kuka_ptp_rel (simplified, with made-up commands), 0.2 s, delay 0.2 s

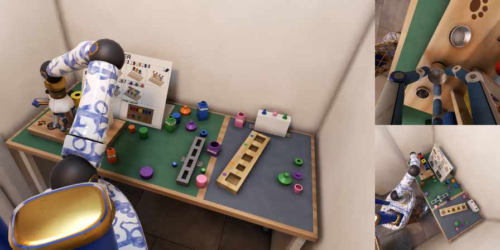R joints -141 -52 -120 102 -52 59 83, 530 27 70, 0 2 -100, 75 -66 -1, 36, tips 0 -27 146, 21 13 146, -23 13 146. Torso joints 532. Base. Camera -436 -75 838, 69 -31 -66, -38 -93 5

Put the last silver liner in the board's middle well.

PTP_REL {A1 -0.36, A2 -0.59, A3 -0.63, A4 0.10, A5 -0.64, A6 -0.64, A7 0.38}
GRIP(20.9)
